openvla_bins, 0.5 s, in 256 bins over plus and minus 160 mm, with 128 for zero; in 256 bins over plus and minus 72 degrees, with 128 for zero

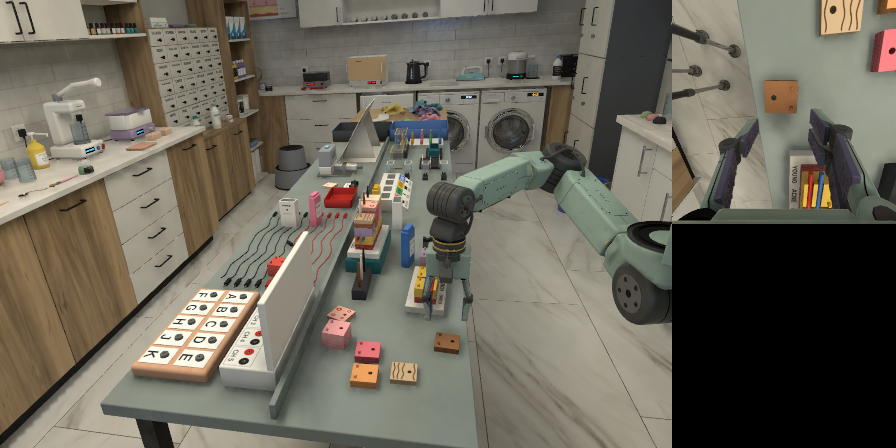R 234 183 964, 7 91 40, -96 -5 29, 62. Base. Camera 631, -6 -92 -39

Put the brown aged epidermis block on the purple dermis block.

128 141 115 128 129 128 132 128 128 128
